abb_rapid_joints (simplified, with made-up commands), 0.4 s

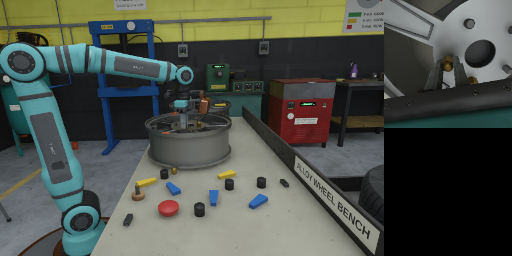R joints 35 -12 114 0 78 41, 451 -268 156, 0 0 -100, 97 25 0, 20. Base. Camera -382 -809 435, 82 49 -28, 51 -86 -3
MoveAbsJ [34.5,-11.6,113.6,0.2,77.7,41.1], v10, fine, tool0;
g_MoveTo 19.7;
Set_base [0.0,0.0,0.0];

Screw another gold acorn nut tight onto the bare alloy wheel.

MoveAbsJ [34.3,-11.7,113.7,0.0,77.9,98.0], v10, fine, tool0;
g_MoveTo 0.0;
Set_base [0.0,0.1,0.0];
